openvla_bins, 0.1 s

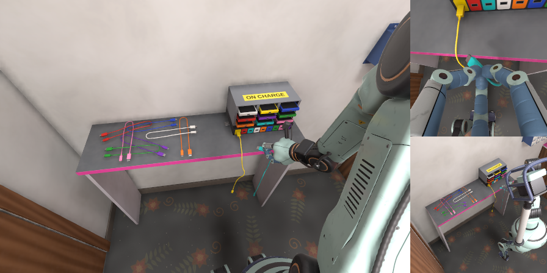R 244 53 736, -32 2 95, 85 45 28, 0, tips 0 -3 144, 5 9 146, -6 9 146. Base. Head -15 50. Camera 1524, 0 -64 -77

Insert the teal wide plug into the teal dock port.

127 127 131 125 133 148 4 128 128 128 128 128 128 128 128 128 128 128 128 128 128
